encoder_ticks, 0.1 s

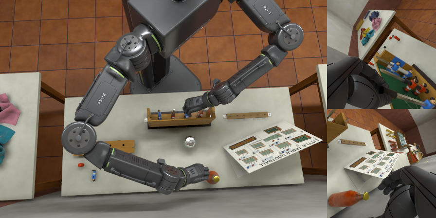R joints 103 77 -118 104 115 -38 -70, 503 -321 988, 33 -9 -94, 26 97 0, 50, tips 13 8 104, 18 71 105, 4 71 105, -11 71 102, -23 73 91. L joints 73 13 -106 105 94 -36 -53, 296 -131 891, 8 -21 -97, 65 75 -11, 5, tips 12 -31 105, 17 -51 107, 4 -45 105, -11 -41 102, -24 -43 92. Torso joints 774. Base. Camera 387 -371 1946, -16 14 -98, 68 73 0
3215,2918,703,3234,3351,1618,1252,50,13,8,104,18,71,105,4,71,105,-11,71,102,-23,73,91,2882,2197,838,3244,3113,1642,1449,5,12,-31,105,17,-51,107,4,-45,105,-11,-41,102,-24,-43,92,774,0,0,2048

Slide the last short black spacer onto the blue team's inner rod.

3216,2919,703,3234,3351,1618,1252,51,12,8,104,18,71,105,4,70,105,-11,71,102,-23,72,91,2879,2202,822,3256,3061,1672,1474,0,15,-45,100,17,-36,101,4,-46,106,-11,-41,102,-23,-43,92,774,0,0,2048
